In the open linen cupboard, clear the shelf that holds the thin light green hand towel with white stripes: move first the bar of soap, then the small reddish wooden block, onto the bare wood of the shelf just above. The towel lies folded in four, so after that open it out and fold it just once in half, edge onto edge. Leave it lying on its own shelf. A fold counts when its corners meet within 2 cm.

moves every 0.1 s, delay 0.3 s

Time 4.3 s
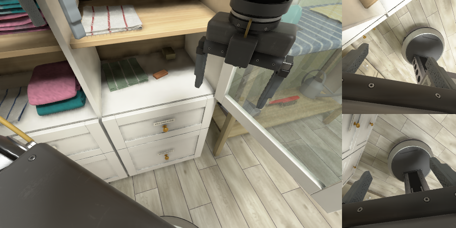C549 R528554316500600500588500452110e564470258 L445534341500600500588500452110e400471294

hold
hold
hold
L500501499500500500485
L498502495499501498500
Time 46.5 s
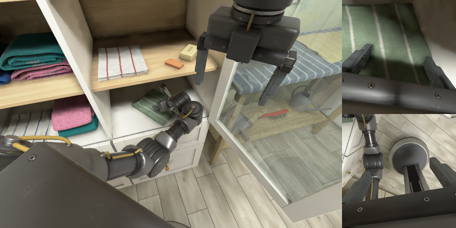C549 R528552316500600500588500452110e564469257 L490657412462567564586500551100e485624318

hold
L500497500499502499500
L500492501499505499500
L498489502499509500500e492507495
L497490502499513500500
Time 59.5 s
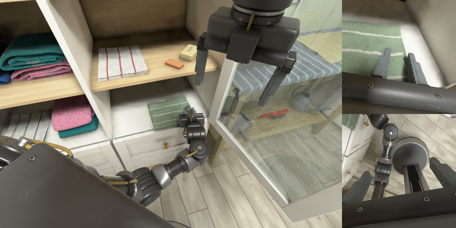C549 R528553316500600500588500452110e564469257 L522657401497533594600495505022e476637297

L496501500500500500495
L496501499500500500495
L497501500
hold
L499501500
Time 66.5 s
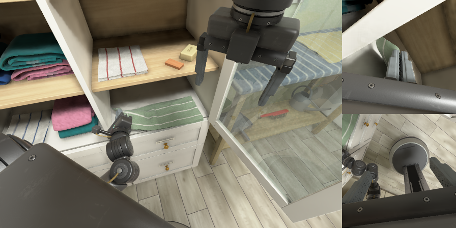C549 R528553316500600500588500452110e564469257 L441639378474518595564430531003e419642270

L498525496494502507500
L499520496495502506500
L500513497496501504500
L500507498
hold
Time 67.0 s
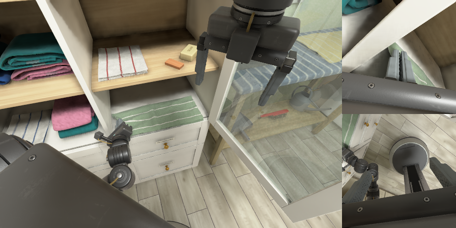C549 R528552316500600500588500452110e564469257 L439652376474524593573441536003e414641268

hold
hold
L500499500500500500514
hold
hold
L500500500
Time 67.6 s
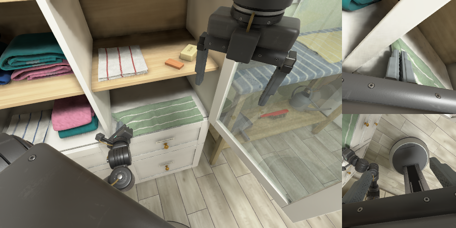C549 R528552316500600500588500452110e564469257 L439654376474526593574443536006e415641268

hold
hold
L501495500499501501500
L503490500498501502500
L507483501496503504500
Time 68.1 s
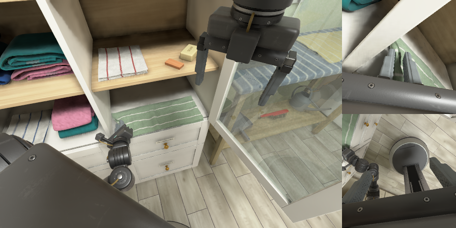C549 R528552316500600500588500452110e564469257 L439654376474526593574443536017e415641268

L511479502494505507500
L514481504493506509500
L517486505493508510500
L519491506492509510500
L519493506492509510500
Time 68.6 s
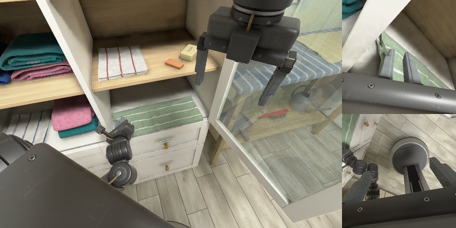C549 R528552316500600500588500452110e564469257 L443646377477531592581454536017e418642271

L518494505493508510500
L516496504493507509500e527505503
L512497503495505507500e524504500
L508497502497504504500e515503501
Le506501502
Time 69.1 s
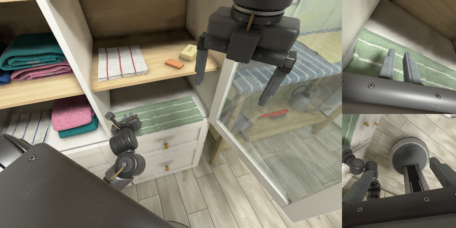C549 R528552316500600500588500452110e564469257 L453643380485540590593474527017e428645276

hold
L500500500
hold
L501500500500500501540
L504501501498501501540
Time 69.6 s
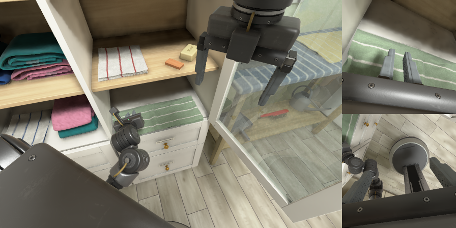C549 R528552316500600500588500452110e564469257 L455642380486542590594478525017e432645276

L509502504496502502540
L517504507493504504540e533502507
L524506510490506506540e549501509
L530508512488508507540e563498512
L533510514488508507528e569493514
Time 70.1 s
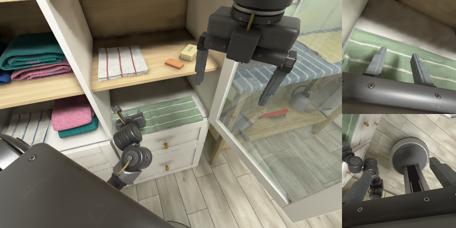C549 R528552316500600500588500452110e564469257 L459643382488547587596483523061e440646278

L536515515488507506500e564488516
L535518515489505505500e545487519
L528519514492503504500e524492516
L519519511495502502500
L511517507e497500505
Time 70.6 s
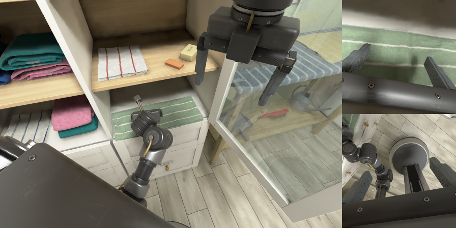C549 R528553316500600500588500452110e564469257 L476650389492563577599498512104e470642286

L505512504e490502503
L501507501e491502501
hold
hold
hold
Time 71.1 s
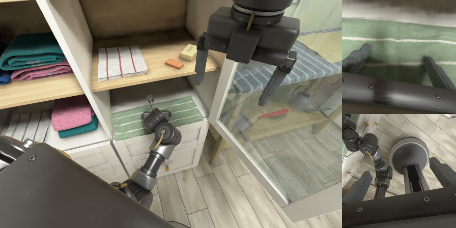C549 R528552316500600500588500452110e564469257 L482657393492567574599500511104e470641289

hold
L500501500
L500502501
L501502504
L502502509
L502502515
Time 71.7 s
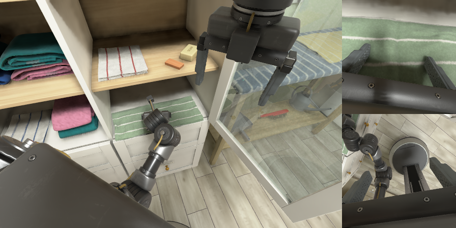C549 R528552316500600500588500452110e564469257 L482658393492566574599500511104e469642289

L502502519499501500506
L500502521
L499502520
L497502520500502500500
L498502517
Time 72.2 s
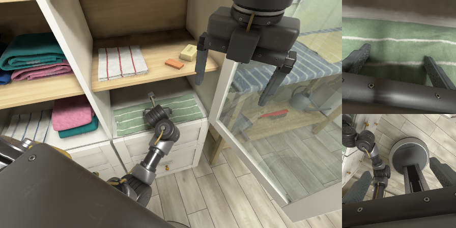C549 R528552316500600500588500452110e564469257 L483658401493567574600500510110e469640295

L498502512
L498502507
hold
hold
hold
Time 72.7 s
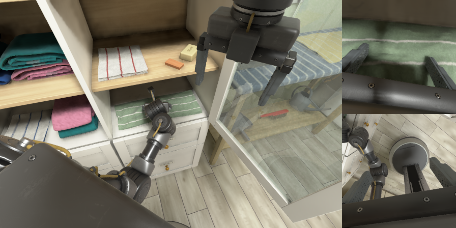C549 R528552316500600500588500452110e564469257 L482658408494567574600500508110e468639300

L501502497
L502501494
L502497492
L503492490
L504484487
L505479482502500501500
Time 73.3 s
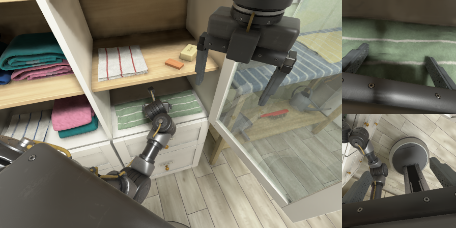C549 R528552316500600500588500452110e564469257 L482657406494567574600500508110e468639299

L506482472504501501500
L508490463506501501500
L509494458508500501500
L509494456509500500500e491509455
L509495455509500500500e484508457
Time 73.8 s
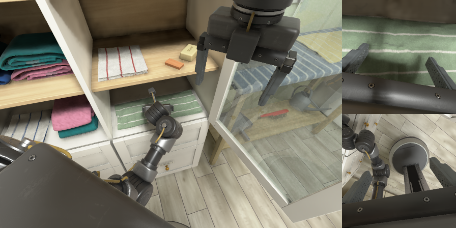C549 R528552316500600500588500452110e564469257 L485649394494563578600501507110e470641291

L509496456509500501500e482506460
L509496458508500501500e482504464
L508495463507501501500e483502469
L506497473506500500500e488501477
L504499483504500500500
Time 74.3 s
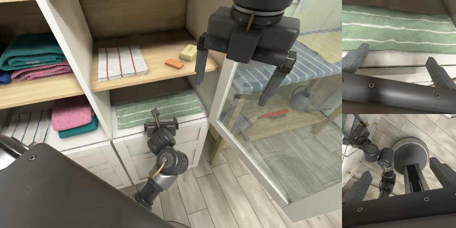C549 R528553316500600500588500452110e564469257 L490647370494549587600501507110e463644269

L501499493
L500500498
hold
hold
hold
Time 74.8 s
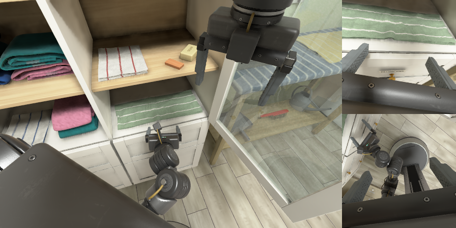C549 R528552316500600500588500452110e564469257 L491646362494544590600500506110e460645262

hold
hold
hold
hold
hold
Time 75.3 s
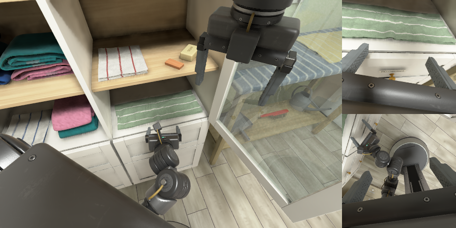C549 R528552316500600500588500452110e564469257 L491646362494544589600500506110e460645262

hold
hold
hold
hold
hold
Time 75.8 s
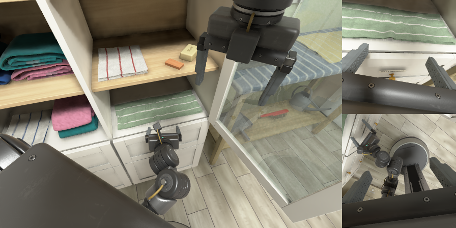C549 R528552316500600500588500452110e564469257 L491646362494544589600500506110e460645262

done
